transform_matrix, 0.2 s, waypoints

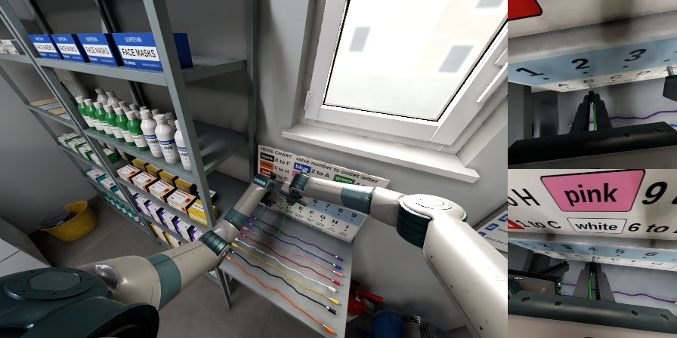R 749 76 1003, 45 13 -88, -13 -97 -21, 12. L 765 194 915, 37 -5 -93, -14 -99 0, 12. Base. Camera 138 33 1672, 73 29 -62, 37 -93 0
right matrix: 0.885 -0.133 0.447 0.749 -0.211 -0.969 0.130 0.076 0.416 -0.209 -0.885 1.003; gripper: 0.012
left matrix: 0.921 -0.135 0.365 0.765 -0.125 -0.991 -0.051 0.194 0.369 0.001 -0.930 0.915; gripper: 0.012
base: 0.000 0.000 0.000

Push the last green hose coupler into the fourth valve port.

right matrix: 0.887 -0.125 0.445 0.756 -0.204 -0.970 0.133 0.075 0.415 -0.209 -0.885 1.004; gripper: 0.000
left matrix: 0.921 -0.135 0.366 0.771 -0.125 -0.991 -0.051 0.193 0.369 0.001 -0.929 0.916; gripper: 0.000
